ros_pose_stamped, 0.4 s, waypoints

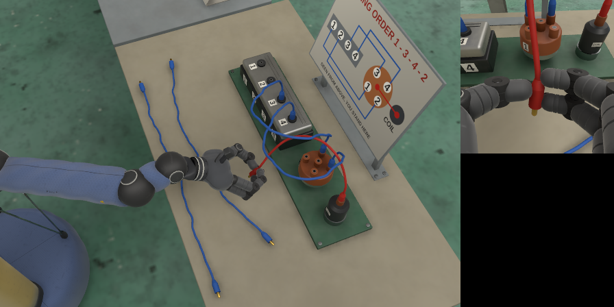R 42 -967 135, 28 -80 -53, -95 -30 -5, 7, tips 0 -16 158, 15 12 159, -15 15 160. Base. Camera -581 -921 1251, 52 2 -85, 3 -100 -1
pose: {position: {x: 0.0420, y: -0.9670, z: 0.1354}, orientation: {x: 0.696, y: -0.529, z: 0.405, w: 0.269}}
gripper: {position: 0.0074}
thumb: {thumb_x: 0.0000, thumb_y: -0.0164, thumb_z: 0.1578}
index: {index_x: 0.0152, index_y: 0.0122, index_z: 0.1595}
middle: {middle_x: -0.0152, middle_y: 0.0148, middle_z: 0.1597}
base: {forward: 0.0000, left: 0.0000, turn_left: 0.000}

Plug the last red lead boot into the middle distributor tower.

pose: {position: {x: 0.0589, y: -1.0329, z: 0.1766}, orientation: {x: 0.671, y: -0.437, z: 0.519, w: 0.299}}
gripper: {position: 0.0001}
thumb: {thumb_x: 0.0000, thumb_y: 0.0003, thumb_z: 0.1478}
index: {index_x: 0.0152, index_y: -0.0016, index_z: 0.1523}
middle: {middle_x: -0.0152, middle_y: -0.0001, middle_z: 0.1518}
base: {forward: 0.0000, left: 0.0000, turn_left: -0.001}
